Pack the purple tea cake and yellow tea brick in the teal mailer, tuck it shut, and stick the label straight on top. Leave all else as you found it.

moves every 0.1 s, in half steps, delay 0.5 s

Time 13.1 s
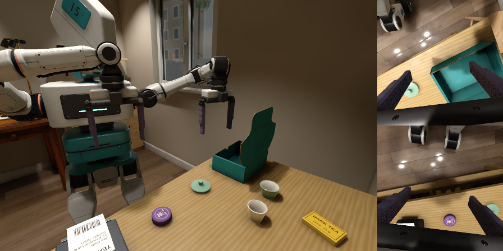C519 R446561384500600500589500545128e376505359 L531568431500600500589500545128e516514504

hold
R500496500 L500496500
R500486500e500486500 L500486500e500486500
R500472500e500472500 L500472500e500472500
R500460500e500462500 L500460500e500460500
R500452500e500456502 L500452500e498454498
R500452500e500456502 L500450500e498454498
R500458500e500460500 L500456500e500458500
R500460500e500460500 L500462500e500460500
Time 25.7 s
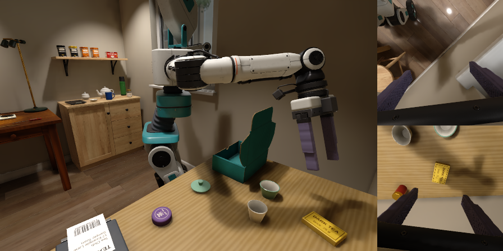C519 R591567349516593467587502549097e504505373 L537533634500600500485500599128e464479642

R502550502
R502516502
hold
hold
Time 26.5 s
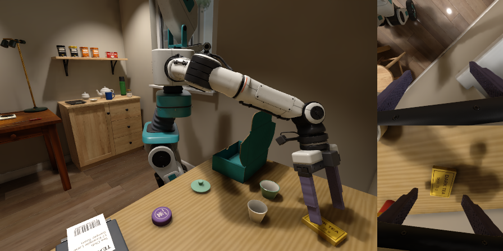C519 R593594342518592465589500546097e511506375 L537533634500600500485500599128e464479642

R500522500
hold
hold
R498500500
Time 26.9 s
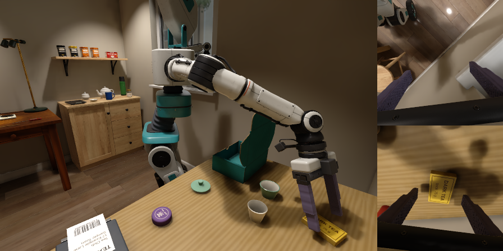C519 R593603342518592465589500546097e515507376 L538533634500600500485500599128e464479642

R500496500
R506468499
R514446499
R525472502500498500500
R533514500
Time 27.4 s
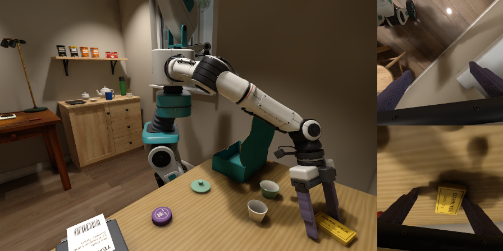C519 R593606343518592465589500546097e516507376 L538533634500600500485500599128e464479642

R524538500500498500500e543502514
R508538501
R498526498
hold
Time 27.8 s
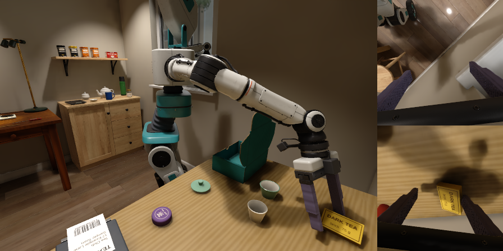C519 R596599343519592465589500546097e516506376 L537533634500600500485500599128e464479642

hold
hold
R498480498
R498440498498498509500
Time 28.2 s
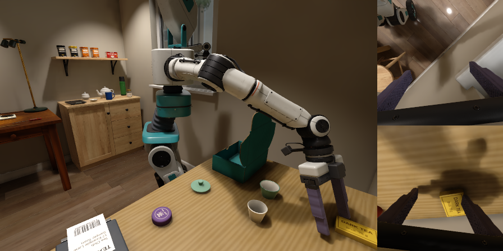C519 R600603343521592466588497547097e521507378 L537533635500600500485500599128e464479642

R508418497499494504500
R514428497498488502500
R527460493498478502500
R537488491498470502500
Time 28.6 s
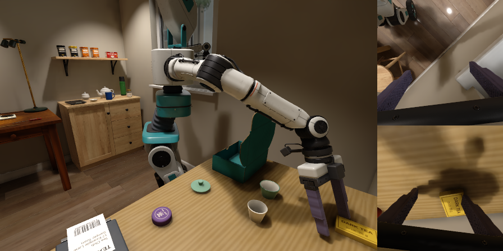C519 R599602343520592466588498547097e519506377 L537533634500600500485500599128e464479642

R541498492500466500500
R541502492500466498500
R535516494500472498500
R526534495500478500500
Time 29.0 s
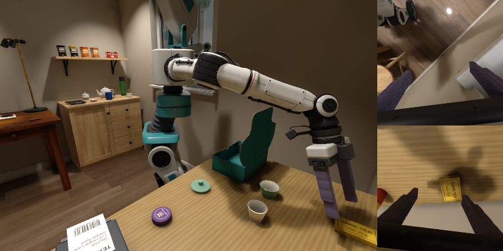C519 R603588342522592468583500556097e517505376 L537533634500600500485500599128e464479642

R513554496500488500500
R506566497
R502566500
R500556500
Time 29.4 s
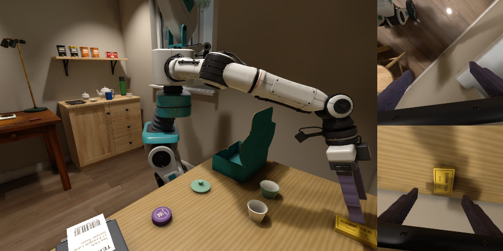C519 R611589340529592474567500574097e523505379 L537533634500600500485500599128e464479642

R498532500
hold
hold
hold
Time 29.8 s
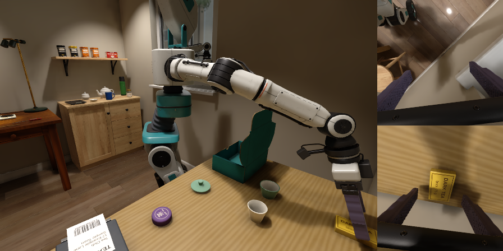C519 R613602340530592476563500578097e529510382 L537533634500600500485500599128e464479642

R500500500500500500460
R500500500500500500460
R500500500500500500460
R500500500500500500460
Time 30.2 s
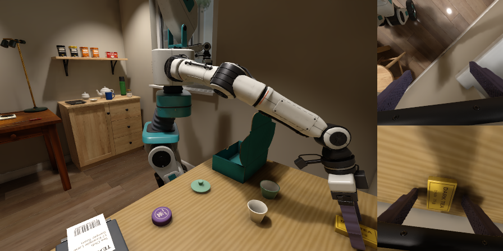C519 R613606340531592475563500577097e530512383 L537533634500600500485500599128e464479642

R500500500500500500469
hold
hold
hold
hold
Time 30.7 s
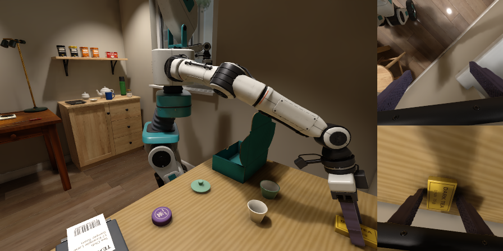C519 R613606340531592475563500577057e530512383 L537533634500600500485500599128e464479642

hold
R500480500 L486508488
R500462500 L474516478
R500452500 L469518475e486562515
R500454500e488478492 L469518475e495574515
R500446500 L473524464e491546508
R500424502 L481534440e485484495
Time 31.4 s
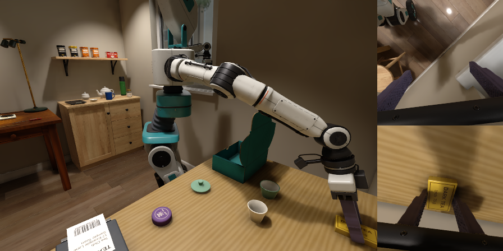C519 R613606340530592475563500577054e529511383 L537533634500600500484500599128e463481642

R497412505 L491532426e492442487
R496424513 L506512434e511426484
R498440521 L522494443e527422481
R497446527 L529486446e537432481
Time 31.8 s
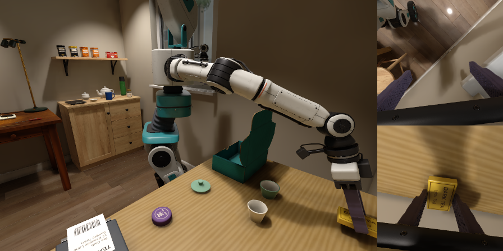C519 R613595340531592475563500577054e526506380 L531537628501600500485500599128e461493645

R493438540 L533474435e546428473
R490428557 L539462422
R488426567 L543454415
R489428573 L543450415
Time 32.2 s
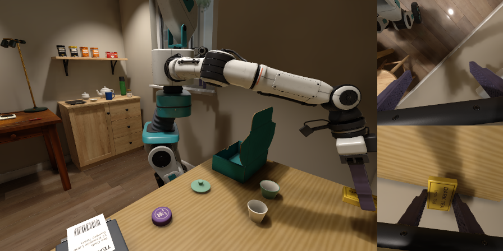C519 R612579342531592475563500577054e520503378 L530542614500600501484499599128e462478641

R485430576 L530466442
R484434580 L514486475
R483438584
R482442589
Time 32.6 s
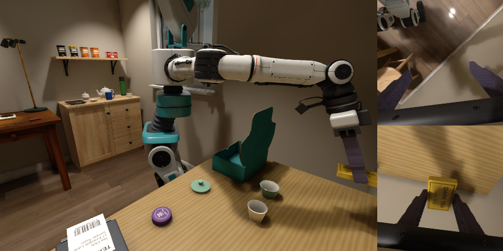C519 R611564352531592475563500577054e515501376 L537536599499600501484498599128e474460633

R480446589
R480450591
R478454593 L500500500
R475458596e520472511
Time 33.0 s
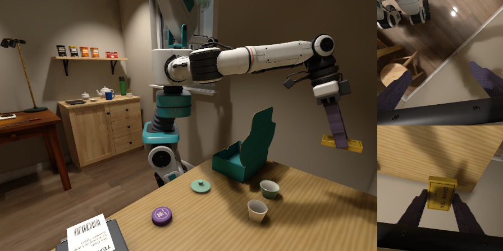C519 R608549368531592475563500577054e513500375 L542530589499600501484499599128e478454627

R471464597
R471468597
R469476599
R465482600
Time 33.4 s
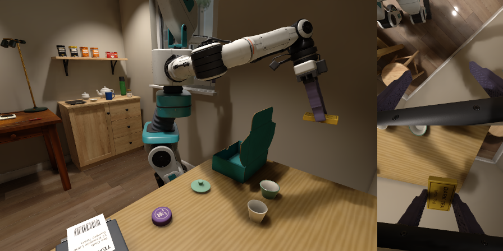C519 R603537387531592475563500577054e517497377 L542530589500600500485500599128e478454628

R463488600
R463494600
R463500600e541460535
R463504600
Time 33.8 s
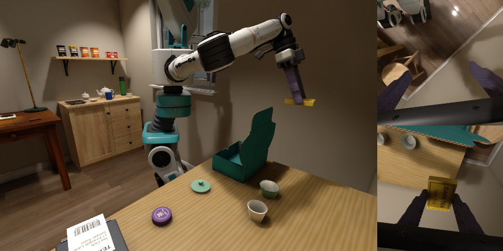C519 R597529408531592475564500577054e522491380 L542530589500600500485500599128e478454628

R464506602
R465510600
R478508567
R491504526
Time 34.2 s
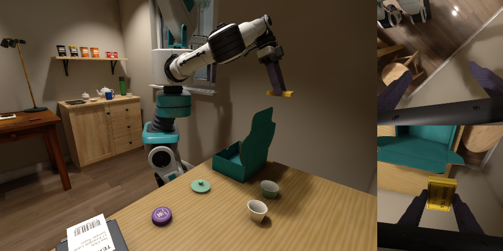C519 R589527429531592475563500577054e531484386 L542530589500600500485500599128e478454628

R497502505
hold
hold
B499500496
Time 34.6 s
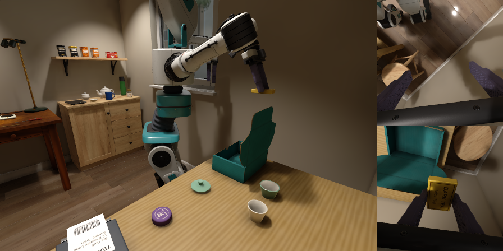C519 R582528450531592475563500577054e540477396 L542530590500600500485500599128e478454628

B499500488
B499500477
R500500498 B498500467
L502500498 B497500458
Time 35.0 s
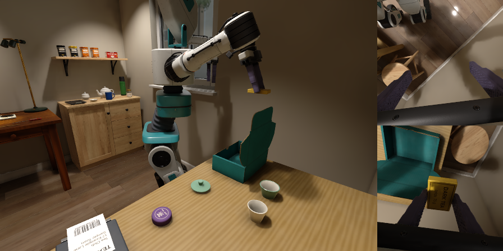C519 R581528451531592476563500577054e540477396 L542530589500600500485500599128e478454628

B497500449
R500500498 B497500442
B496500435
B496501430
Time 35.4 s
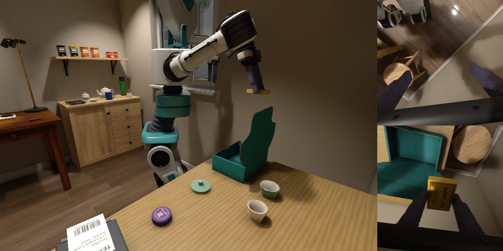C519 R578528446529592474567500574054e533477392 L546530586500600500489500599128e485454627

R498498498 B495501425
L500500500 B495500422
B495500421
B496500421
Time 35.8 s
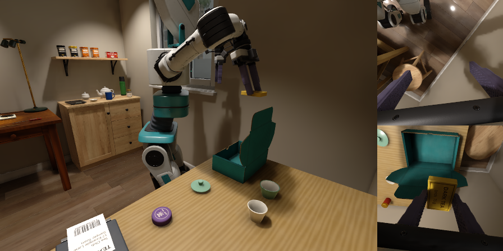C519 R565529429525592470578500563054e510478382 L556530572500600500506500600128e505454622

B496500422
B496501424
B496501428
B496500433
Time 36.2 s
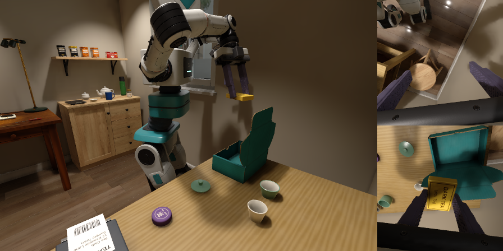C519 R542528408517592465590500543054e477478376 L567530550500600500528500596128e528454610

B496500440
R500500500 B497500447
B497500456
R502500502 B498500465
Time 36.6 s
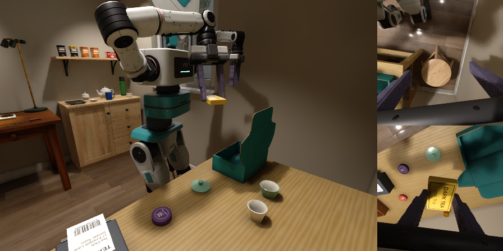C519 R515528394509592462598499521054e445478377 L572530526500600501550500587128e549454594

L500500502 B499500474
B499500484
R504500501500500502500
R502498502 L500500502
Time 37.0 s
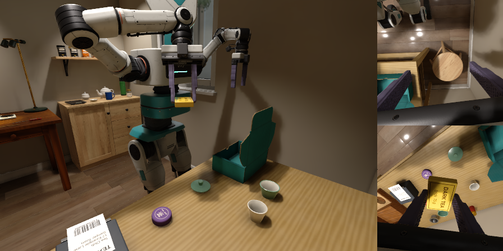C519 R493528387502592461600499503054e423478383 L572530507500600501565500576128e560454579

hold
hold
hold
R533526516502488500500
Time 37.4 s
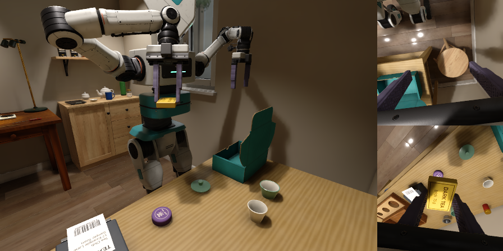C519 R484529386499592461600500496054e416477385 L571530500500600501570500572128e564454574

R567554532502474502500
R580564536502468502500
R580564536504468499500
R578562537504470497500
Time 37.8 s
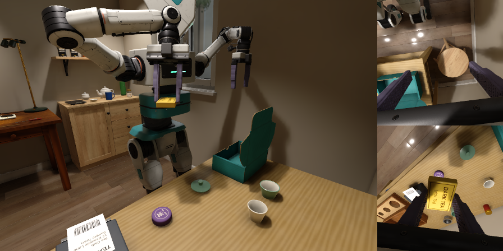C519 R485528386498592461600500496054e417477385 L572530501500600500569500572128e563454575

R578562537502470498500e563512501
R580562538502468498500
R578562539502468498500
R578562537502468498500
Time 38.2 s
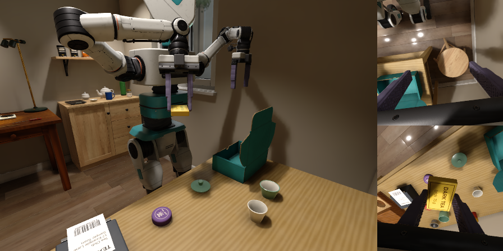C519 R499539392504593463599502514054e430480384 L572530501500600500569500572128e563454575

R580562536500468498500
R580562536497470496500
R578562537497470496500
R578562537497468496500
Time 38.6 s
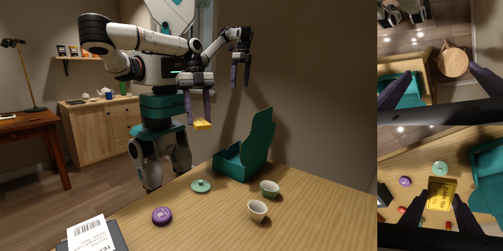C519 R516553401513593466593501537054e445484384 L572530501500600500570500572128e563454575

R580562536497470496500
R578562537499480496500
R571556534500490498500
R544534520500494498500
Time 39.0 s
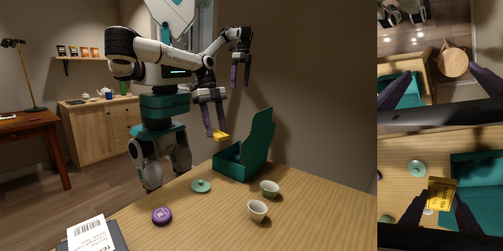C519 R532567409521593469582501557054e460491387 L572530501500600500570500572128e563454575

R515512505500498498500
R502500498
hold
R502504500
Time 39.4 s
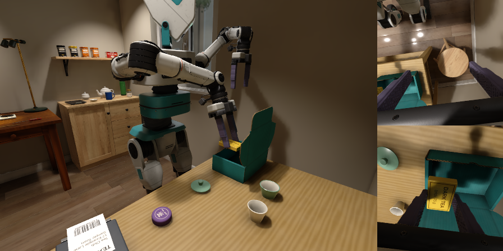C519 R549581417527592473571500571054e474500394 L572530501500600500570500572128e563454575

R502534498
R502568498
R502578500
R500570500
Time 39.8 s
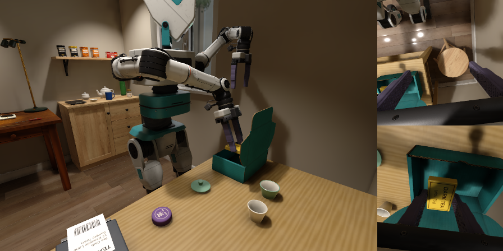C519 R553584419528592473570500572054e475501395 L571530500500600500570500572128e563454575

R500556500
R500542500
R500522500
hold
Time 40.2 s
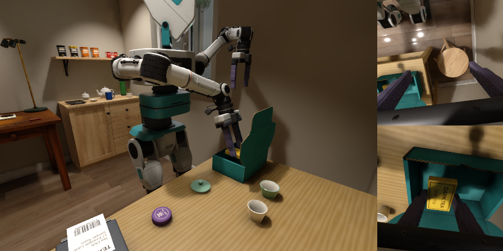C519 R553593418528592473570500572054e477508396 L572530501500600500570500572128e563454575

R498500500
hold
R500500500500500500515
hold
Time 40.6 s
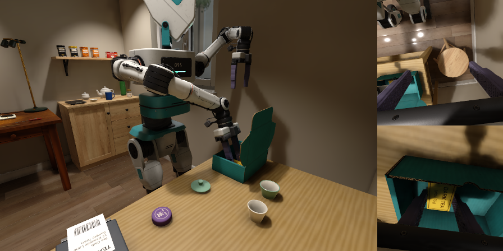C519 R554605418528592473570500572054e478513398 L572530501500600500570500572128e563454575

hold
hold
hold
hold
R500494500
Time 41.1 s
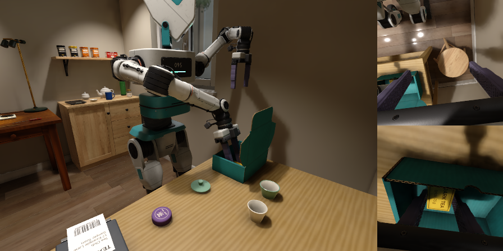C519 R553605418528592473570500572054e478513398 L572530501500600500570500572128e563454575

R500456500
R500416498
R495398497
R486404488
R464424470
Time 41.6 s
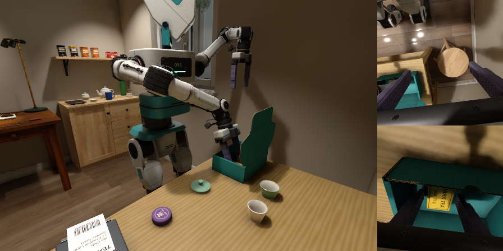C519 R553605418528592473570500572069e477513397 L572530501500600500570500572128e563454575

R440446450
R428462438e415464459
R423470435e408470462
R423476433
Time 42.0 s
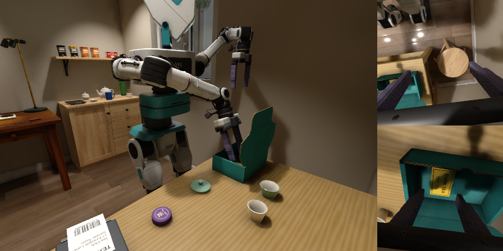C519 R553587418529592473570500572069e474501394 L572530501500600500570500572128e563454575

R423482433
R422488431501498504500
R422490431503496506500
R424494431506492509500
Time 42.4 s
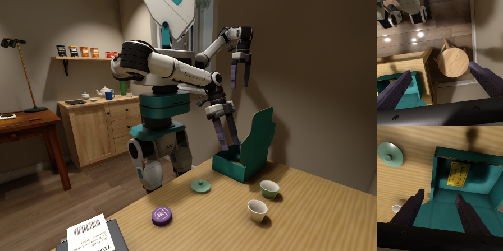C519 R539576407529592473569499572069e456494385 L571530500500600500570500572128e563454575

R424500431506490511500
R424506431506490509500
R424508429506490509500
R424512429506490509500e433508512
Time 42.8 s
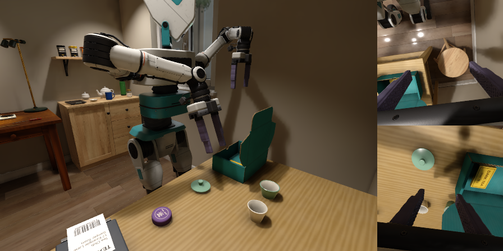C519 R522572392528592474569500573069e433493381 L572530501500600500570500572128e564454575

R426518430506490509500e445508512
R430526429506490509500e457510512
R432534431506490509500
R442548439503494506500
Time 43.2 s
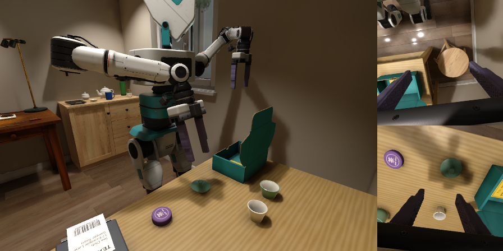C519 R506572376524595480563500578069e414496381 L572530501500600500570500572128e564454575

R454564451
R475578472
R492576489
R500546500
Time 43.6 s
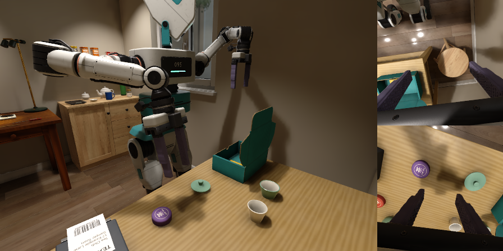C519 R490577361519597487557500582069e404498384 L571530501500600500569500572128e563455575

R500514502500500500500
hold
R500500500
R500500500500500500531
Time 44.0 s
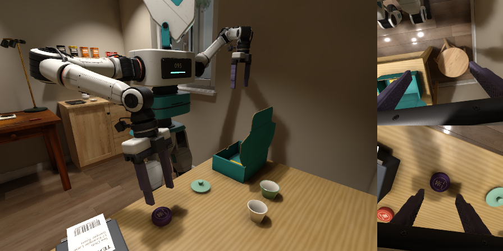C519 R482591352518598489555500584069e403503384 L571530500500600500569500572128e563455575

R500500500
hold
hold
hold
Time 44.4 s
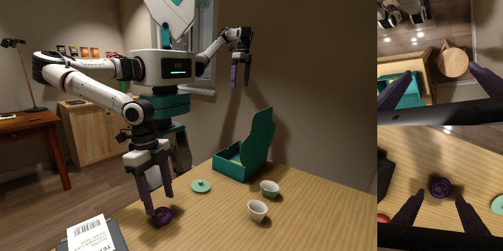C519 R482595352518598489555500583069e403504384 L572530501500600500570500572128e563455575

hold
R500504500
R502526498
R504550497
R502552498
R500540500
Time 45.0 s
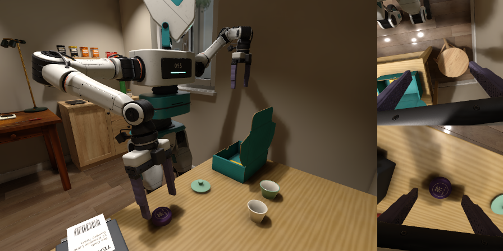C519 R482595352518598489555500583100e403504384 L572530501500600500570500572128e563455575

R500520500
R500506500
hold
hold
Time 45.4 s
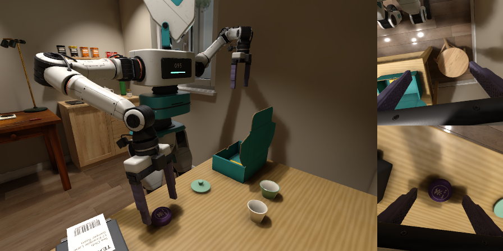C519 R482602352517598489555500584100e406506383 L572530501500600500569500572128e563455575

R500500500500500500460
R500500500500500500460
R500500500500500500460
hold
hold
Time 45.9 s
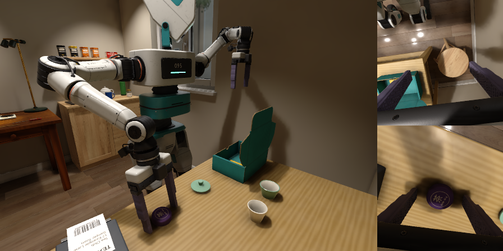C519 R482606352518598489555500583100e407507383 L572530501500600500570500572128e563455575

hold
R500500500500500500460
R500500500500500500469
hold
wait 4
